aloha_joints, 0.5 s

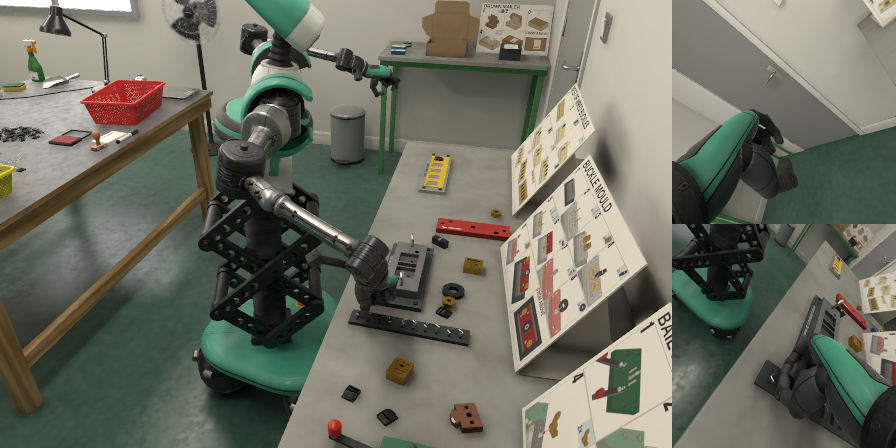R joints 98 111 -103 71 126 -90 -115, 219 -644 11, -1 -7 -100, 32 94 -7, 0, tips 18 40 106, 19 51 108, 7 44 70, -10 40 62, -21 40 56. L joints 79 117 -80 133 38 -34 51, 441 468 129, 37 24 -90, -92 -4 -39, 14, tips 17 -27 106, 17 -67 108, 6 -44 74, -10 -40 66, -21 -39 60. Torso joints 222. Base. Camera 92 -1482 731, 7 86 -51, 100 -8 -1
[1.386, 2.042, -1.396, 2.319, 0.654, -0.589, 0.897, 0.14, 0.017, -0.027, 0.106, 0.017, -0.067, 0.108, 0.006, -0.044, 0.074, -0.010, -0.040, 0.066, -0.021, -0.039, 0.060, 1.702, 1.929, -1.792, 1.236, 2.191, -1.574, -2.011, 0.00, 0.018, 0.040, 0.106, 0.019, 0.051, 0.108, 0.007, 0.044, 0.070, -0.010, 0.040, 0.062, -0.021, 0.040, 0.056, 0.222, 0.000, 0.000, 0.000]

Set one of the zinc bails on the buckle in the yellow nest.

[1.386, 2.042, -1.396, 2.319, 0.654, -0.590, 0.897, 0.14, 0.017, -0.027, 0.106, 0.017, -0.067, 0.108, 0.006, -0.044, 0.074, -0.010, -0.040, 0.066, -0.021, -0.039, 0.060, 1.698, 1.929, -1.734, 1.215, 2.175, -1.627, -1.998, 0.00, 0.019, 0.043, 0.104, 0.020, 0.048, 0.106, 0.007, 0.044, 0.066, -0.010, 0.041, 0.058, -0.021, 0.041, 0.053, 0.222, 0.000, 0.000, 0.000]
